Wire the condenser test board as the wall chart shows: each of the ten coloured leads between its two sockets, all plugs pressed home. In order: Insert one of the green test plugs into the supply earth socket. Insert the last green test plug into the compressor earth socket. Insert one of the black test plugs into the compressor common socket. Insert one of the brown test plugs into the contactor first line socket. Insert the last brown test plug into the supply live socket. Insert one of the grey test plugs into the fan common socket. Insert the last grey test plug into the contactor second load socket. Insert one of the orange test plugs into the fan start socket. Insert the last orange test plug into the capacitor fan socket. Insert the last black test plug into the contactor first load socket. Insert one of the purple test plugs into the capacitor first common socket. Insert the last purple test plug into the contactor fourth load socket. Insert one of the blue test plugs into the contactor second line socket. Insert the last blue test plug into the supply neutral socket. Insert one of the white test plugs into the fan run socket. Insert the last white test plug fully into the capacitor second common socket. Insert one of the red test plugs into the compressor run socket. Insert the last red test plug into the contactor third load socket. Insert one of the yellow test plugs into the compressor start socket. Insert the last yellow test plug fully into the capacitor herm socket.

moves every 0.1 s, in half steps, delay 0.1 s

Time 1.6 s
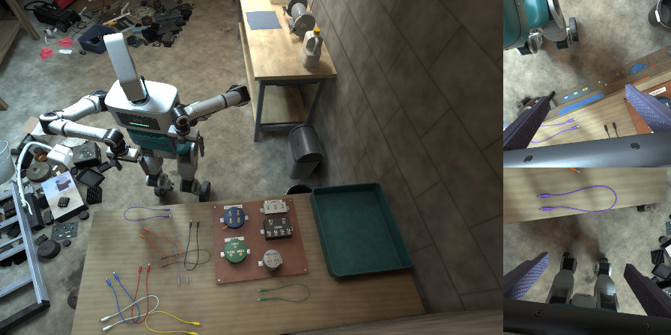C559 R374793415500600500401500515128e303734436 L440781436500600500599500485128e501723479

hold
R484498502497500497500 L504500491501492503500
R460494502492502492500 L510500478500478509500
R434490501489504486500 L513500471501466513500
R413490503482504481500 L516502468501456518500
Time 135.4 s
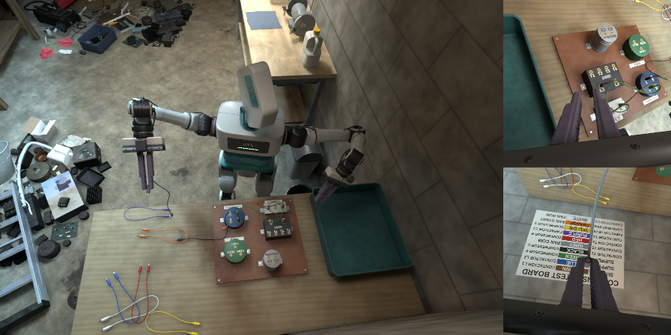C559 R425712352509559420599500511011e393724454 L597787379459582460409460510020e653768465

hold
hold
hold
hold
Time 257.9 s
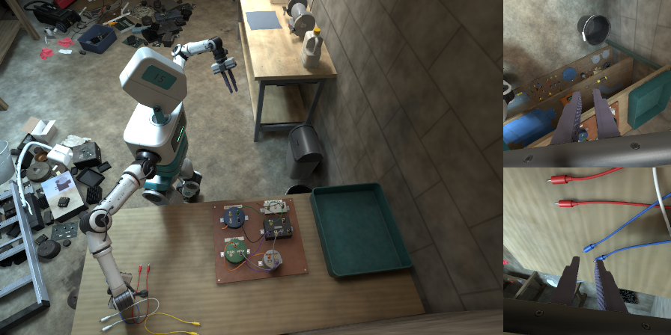C559 R369833294451579536472524407026e374744331 L493775540539582458591459505020e411760599

R469536477475534531500
R475536482481524522500
R485522489488512512500
R495506496
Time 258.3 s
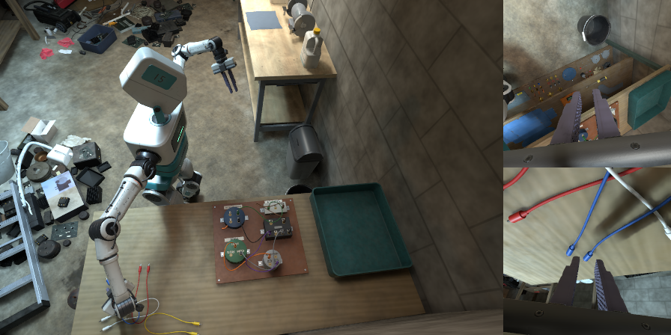C559 R362841290443574535447501415026e380753327 L493775540539582458591459505020e411760599

hold
R500500500
R497502501502500501500
R487506510504502506500
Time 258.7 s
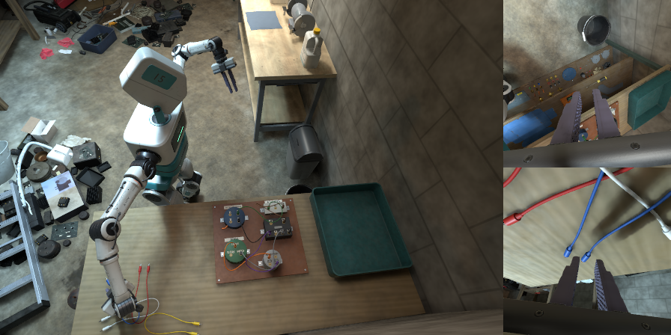C559 R362842290443574535448500415026e380753327 L492775540539582458591459505020e411760599

R475512517508504512500
R467520520513506519500
R466526522516508523500
R474528519512506518500
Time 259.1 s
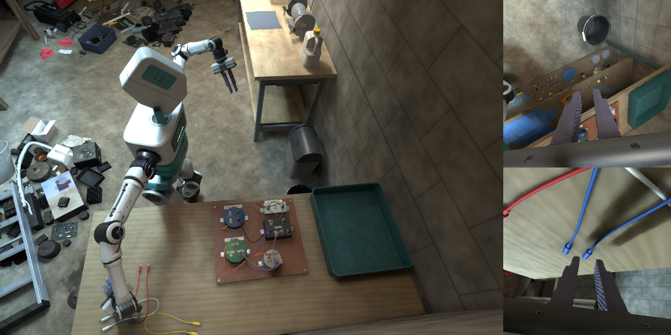C559 R355846294436563544443501418026e384763326 L492775540539582458591459505020e411760599

R484524511505502509500
R493518506502500505500
R497512501
R500508500500500500500
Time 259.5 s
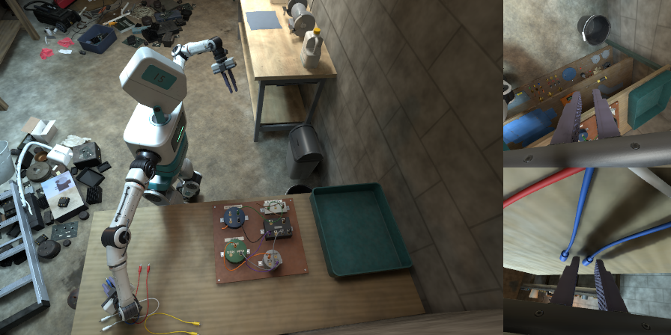C559 R353850296433558547442500418026e385768325 L492775540539582458591459505020e411760599

hold
hold
hold
R500504500498500499474
hold
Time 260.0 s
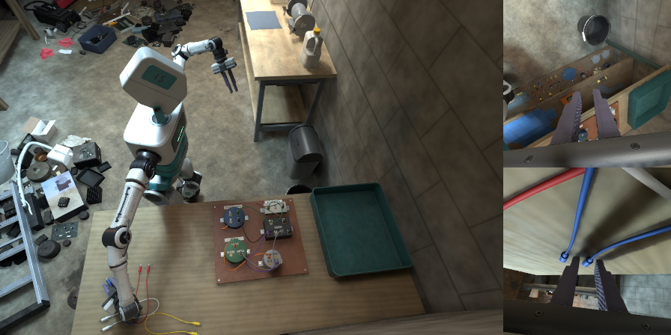C559 R353850296434558547442500418026e385769325 L493775540539582458591459505020e411760599

hold
hold
hold
R501504498501500498500
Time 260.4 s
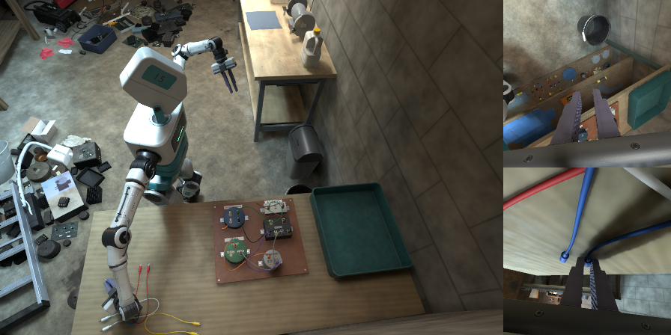C559 R353850296433558547442500418011e385769325 L493775540539582458591459505020e411760599

hold
hold
R501490498498498499500
R503464497498496499500
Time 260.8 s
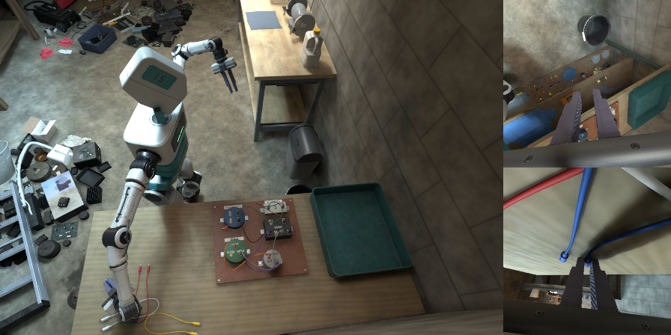C559 R353849295433558547443500418011e385768325 L493775540539582458591459505020e411760599

R511432490500488500500
R524414480501476498500
R535408472500466500500e476434514
R541410466502462501500
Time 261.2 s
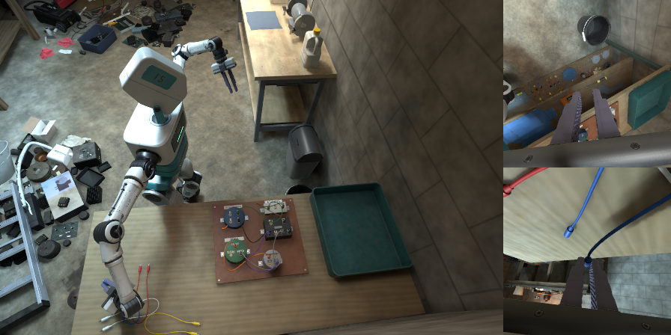C559 R358832291427559534458500409011e381753327 L493775540539582458591459505020e411760599

R543412462502462501500
R544412460502462501500e512438516
R544410460500460500500e526424520
R546412461500460500500e534420526
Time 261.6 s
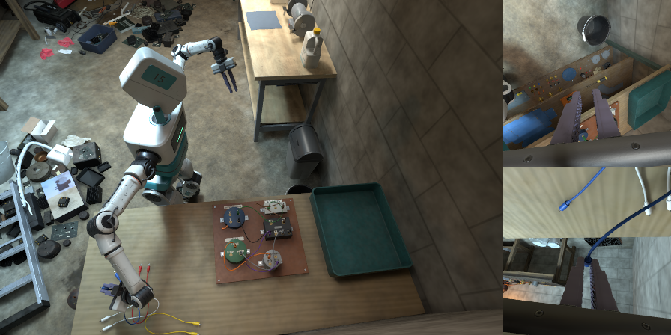C559 R367814284420559514483500401011e381744330 L492775540539582458591459505020e411760599

R543410462500460500500e532422532
R539408462500460500500
R534406463500460500500
R530404463500460500500
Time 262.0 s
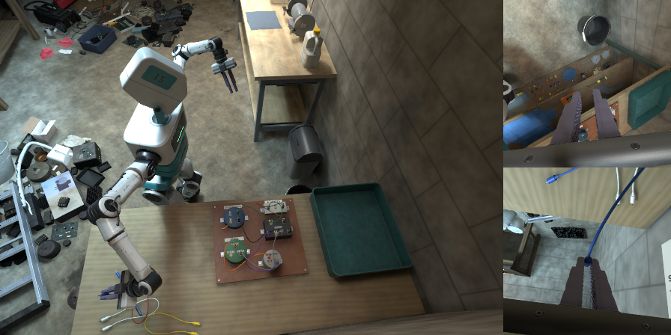C559 R377791274420559485519500402011e386724338 L493775540539582458591459505020e411760599

R526402466500460500500
R525402468500460500500e468462536
R524400467500460500500
R523402464500460500500
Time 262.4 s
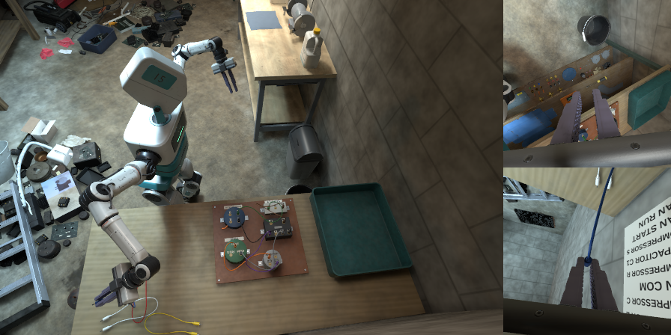C559 R383769267429559461548500412011e380715347 L492775540539582458591459505020e411760599

R522400466500460500500e460488526
R524400467500460500500e451508511
R522400466500460500500e458512505
R524402465500460500500e469514501
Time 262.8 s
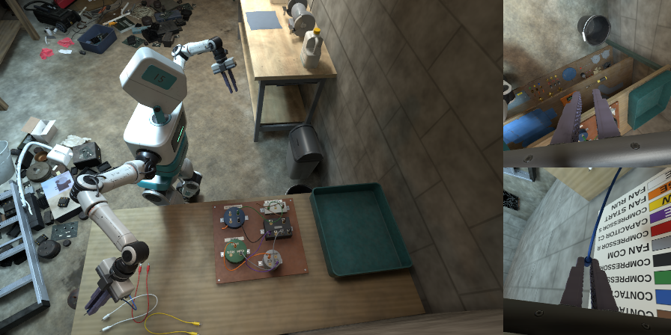C559 R388746259445560442573501432011e372715350 L492775540539582458591459505020e411760599

R524402465497460501500e478510501
R524402465497460501500e488504501
R524400467499458502500e502498501
R524400465499458502500e514502493
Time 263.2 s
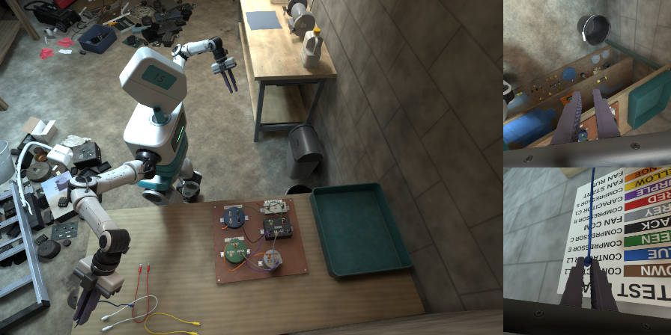C559 R393727253463559429589500454011e369716350 L492775540539582458591459505020e411760599

R523410469498464499500e526498492
R519430473498474499500e535490496
R514454482497482501500e529490500
R508480492
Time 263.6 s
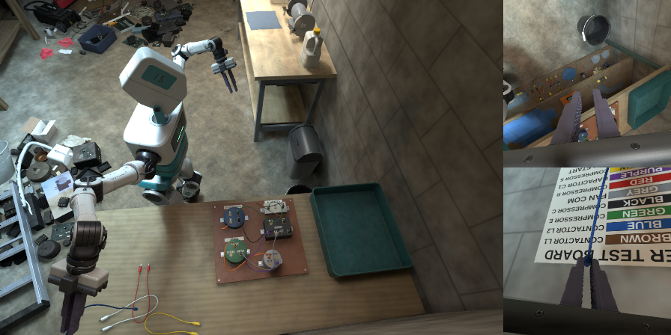C559 R397709246481560422597500476011e376714349 L492775540539582458591459505020e411760599

hold
R498500499
hold
hold
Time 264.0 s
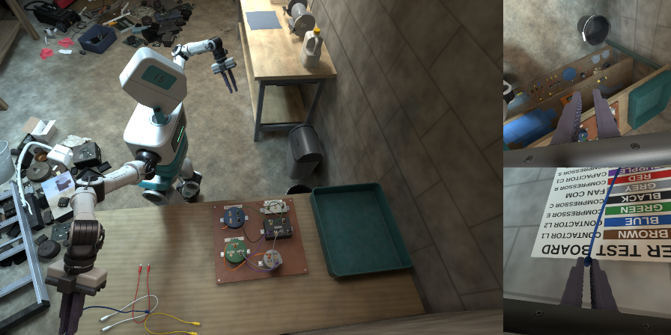C559 R397707246482559421598500478011e377714349 L492775540539582458591459505020e411760599

hold
hold
B503500505
B509500518
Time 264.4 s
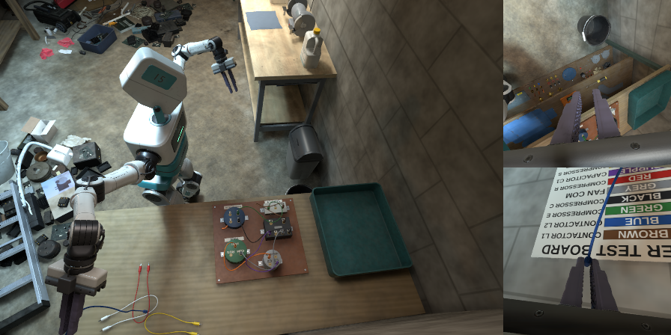C559 R399708246483559421598500479011e378714349 L492774541539582458591459505020e411760599

R506500501 B518501535
L504502502 B525501550
L503502503 B531501559
R504498502 B533502563
